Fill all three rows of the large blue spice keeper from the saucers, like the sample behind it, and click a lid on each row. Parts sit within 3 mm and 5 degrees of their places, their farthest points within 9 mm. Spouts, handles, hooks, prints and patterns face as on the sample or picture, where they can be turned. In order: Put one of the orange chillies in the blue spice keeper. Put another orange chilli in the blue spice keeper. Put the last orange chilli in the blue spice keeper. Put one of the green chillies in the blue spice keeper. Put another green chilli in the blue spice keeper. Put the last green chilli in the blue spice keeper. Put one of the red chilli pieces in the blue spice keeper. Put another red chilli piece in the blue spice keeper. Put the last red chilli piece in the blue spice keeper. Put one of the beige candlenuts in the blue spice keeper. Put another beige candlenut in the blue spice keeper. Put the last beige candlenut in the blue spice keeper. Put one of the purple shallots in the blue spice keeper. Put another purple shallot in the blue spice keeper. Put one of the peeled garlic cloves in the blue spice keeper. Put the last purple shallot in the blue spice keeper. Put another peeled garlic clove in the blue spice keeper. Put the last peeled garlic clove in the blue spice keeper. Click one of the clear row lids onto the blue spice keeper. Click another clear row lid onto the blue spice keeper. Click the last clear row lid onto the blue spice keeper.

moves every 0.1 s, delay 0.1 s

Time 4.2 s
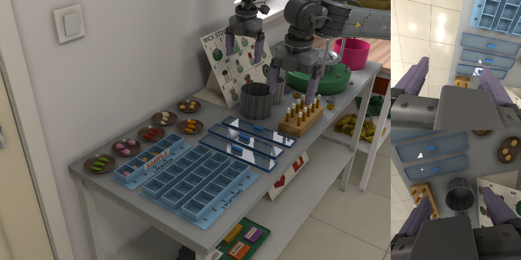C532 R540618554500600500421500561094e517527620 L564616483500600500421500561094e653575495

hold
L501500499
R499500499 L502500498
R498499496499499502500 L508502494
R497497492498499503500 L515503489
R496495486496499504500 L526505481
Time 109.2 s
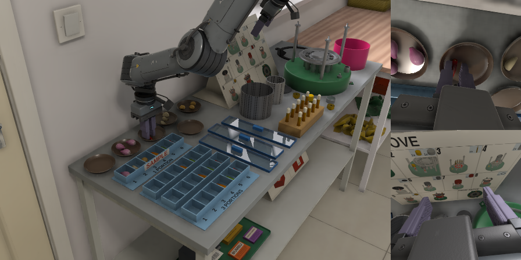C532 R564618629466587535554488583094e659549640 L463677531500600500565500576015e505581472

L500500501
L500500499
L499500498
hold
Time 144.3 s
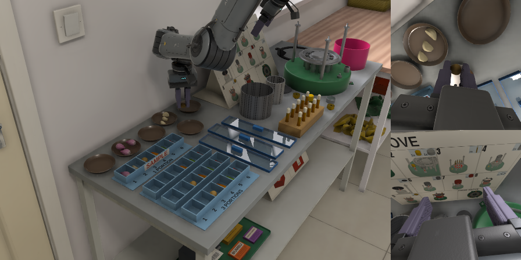C532 R564618629466587535554488584094e659548640 L490665553500600501599500511020e512584476

L497501429499521499500
L496501429500521500500
L497501428500521500500
L497500429500520499500
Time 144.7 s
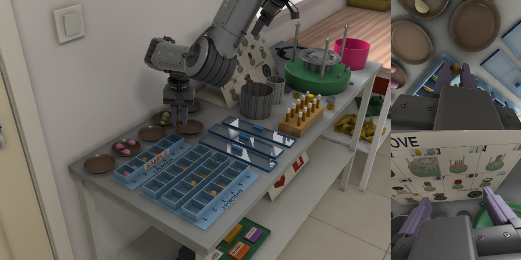C532 R564618629466587535554488584094e659548640 L489665521500600500598500479020e509577447

L496500433500520499500
L496500437500519500500
L498502445500516500500
L498504454500513500500
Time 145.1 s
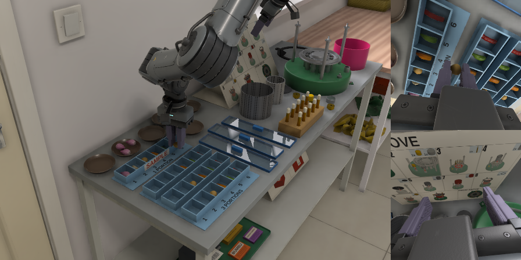C532 R564618629466587535554488584094e659548640 L487665492500600500587500451020e507562425

L498506467500510500500
L498508478500507500500
L499508488
L500505494500501500500
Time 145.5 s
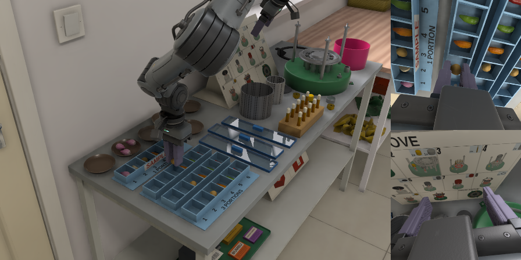C532 R564618629466587535554488584094e659548640 L486668480500600500580500440020e506556420

L500502498
hold
hold
L500502500
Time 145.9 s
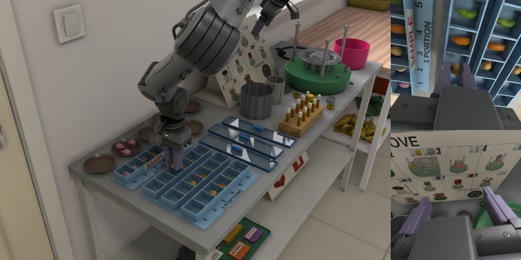C532 R564618629466587535554488583094e659549640 L486669478500600500580500440020e507555420

L500505500
L500509500
L499513500
L500515500
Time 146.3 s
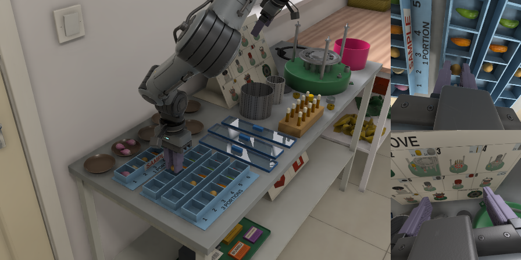C532 R564618629466587535554488583094e659549639 L486673478500600500580499440020e507558421

L500514500
L500510500
L500506500500500500503
hold
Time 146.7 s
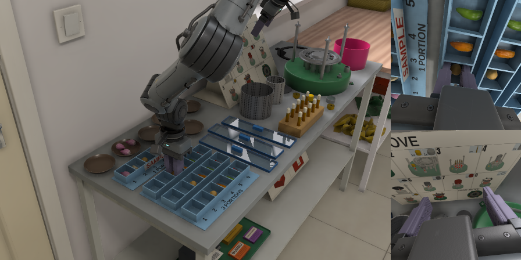C532 R564618629466587535554488583094e659549639 L486677478500600500580499440020e508560423

hold
hold
L500500500
hold
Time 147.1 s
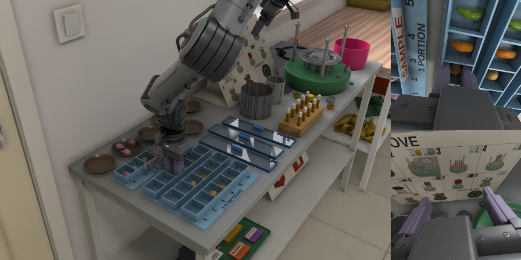C532 R564618629466587535554488583094e659549639 L486678478500600500580499440023e509560423

hold
L500497500
L500492500
L500484500
L500477500500500500507
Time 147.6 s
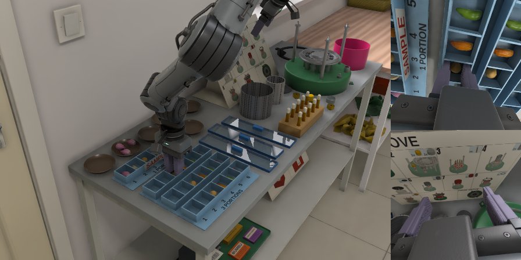C532 R564618629466587535554488583094e659549640 L486675478500600500580500440023e508560422

L499476501500499500500
L497479503500497500500
L492486508500489500500
L486494515500480500500
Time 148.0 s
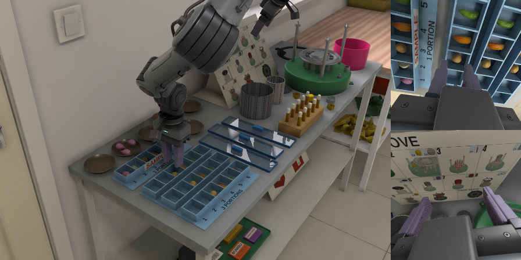C532 R564618629466587535554488583094e659548639 L485665479500600500582500443030e506554419

L478498525500470500500
L472500532500460500500
L467500537500453500500
L465500539500450500500
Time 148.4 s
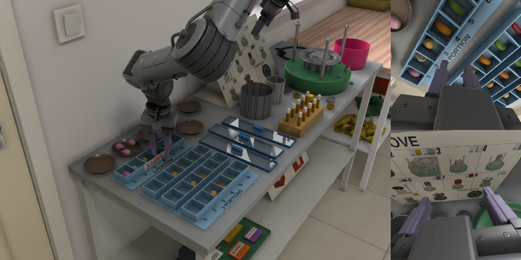C532 R564618629466587535554488583094e659549639 L475665491500600500600500491030e506563427

L464500541500449500500
L464500541499448500500
L466500538499450500500
L469500535500455500500
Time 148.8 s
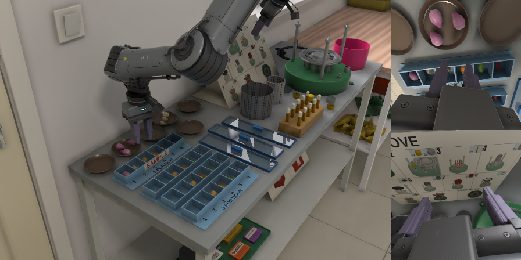C532 R564618629466587535554487583094e659549639 L457665510501600500571500570030e503576454

L475500528500464501500
L482500520500473501500
L490500511500484500500
L494500505500493500500
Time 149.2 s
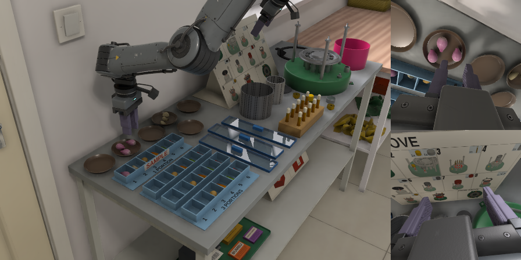C532 R564618629466587535554488583094e659549639 L449665520501600500537500593030e501577465

hold
L500500500500499501500
hold
L500500500
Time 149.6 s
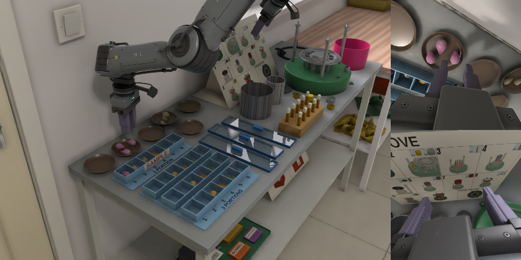C532 R564618629466587535554488583094e659549639 L448665520500600500533500594030e500577467

hold
L500501499502501499500
L500503499504500498500
L500508497507500497500
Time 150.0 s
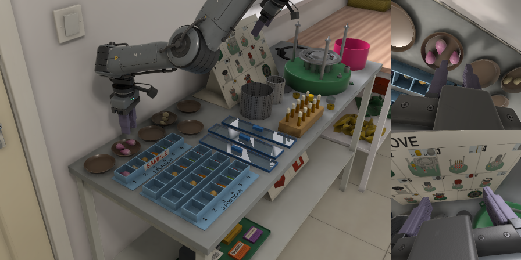C532 R564618629466587535554488583094e659549640 L448665520501600503534497594030e500577467

L501513498510500497500
L502516498509500497500
L502517500506500498500
L500516502503500499500
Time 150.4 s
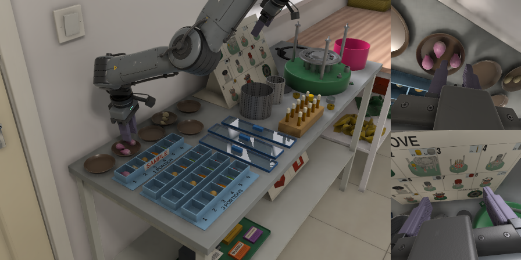C532 R564618629466587535554488583094e659549639 L449672519506599515533484593030e501577465

L501514503
L501510502
L500505501
L500502500
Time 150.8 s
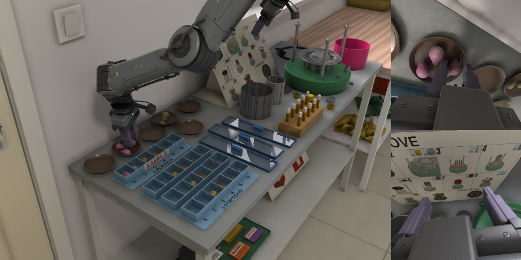C532 R564618629466587535554488583094e659549640 L449676520506599516533483593030e501578467

hold
hold
L500500500500500500490
hold
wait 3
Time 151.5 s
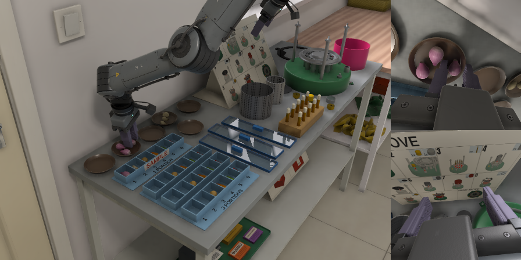C532 R564618629466587535554488583094e659549639 L449677520506599516533483593023e501578468

hold
hold
hold
L500496500
L500491500
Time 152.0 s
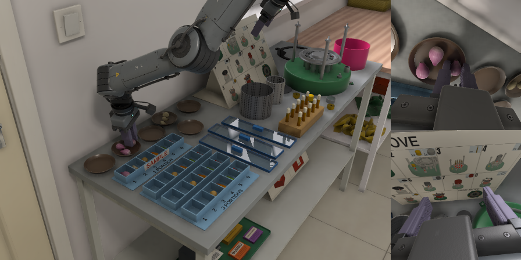C532 R564618629466587535554488583094e659549640 L449676520506599516533483593021e501578468

L500483499
L498477497500501500500
L491476486498504501500
L483481473496508502500
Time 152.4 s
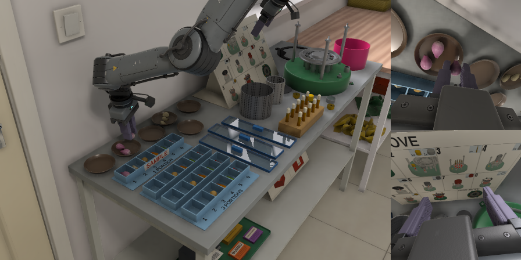C532 R564618629466587535554488583094e659549639 L448667518505599515536484592021e500577463

L473493456493513503500
L467506445492517503500
L468515448493516504500
L474519459494513504500
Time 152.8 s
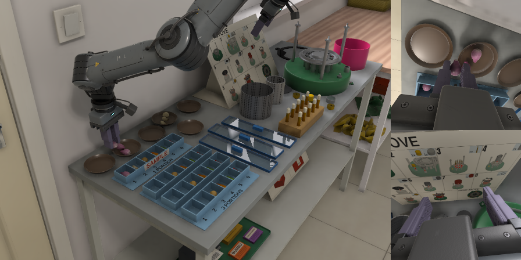C532 R564618629466587535554488583094e659548640 L436667499503600504554495584021e494571459

L486517477
L495511493499502501500
L500506500
hold
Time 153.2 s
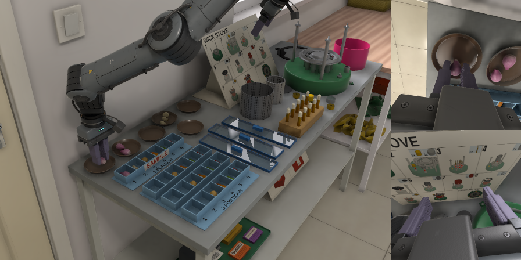C532 R564618629466587535554488583094e659549639 L431673491501600500561499579021e490568461

hold
hold
L500501500
L500503500
L500505500
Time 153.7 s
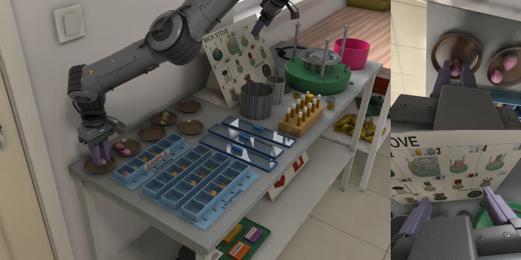C532 R564618629466587535554488583094e659549639 L431674491500600500561500579021e491568461

L500506501
L500506500
L500504500500500500505
hold
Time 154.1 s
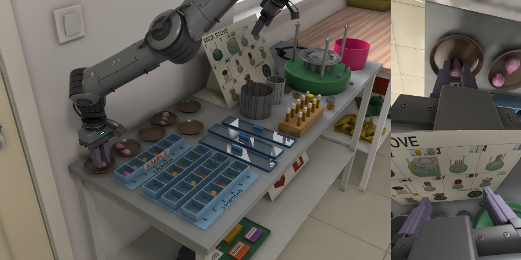C532 R564618629466587535554488583094e659549639 L431676491501600500561500579021e490569464

hold
hold
hold
hold
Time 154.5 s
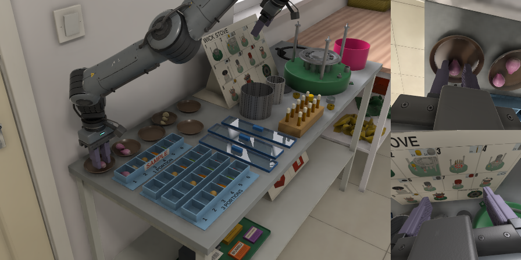C532 R564618629466587535554488583094e659549639 L431676491501600500561500579026e490569464

hold
L499500501501500501500
L497500502502499503500
L494500503504496506500
L492499505505494508500
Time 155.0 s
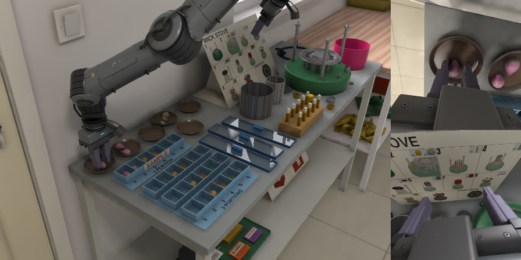C532 R564618629466587535554488583094e659549640 L430676491497600502560500580026e492570461

L491498505506494509500
L490498505506495509500
L493499503504496507500
L496499502503497504500
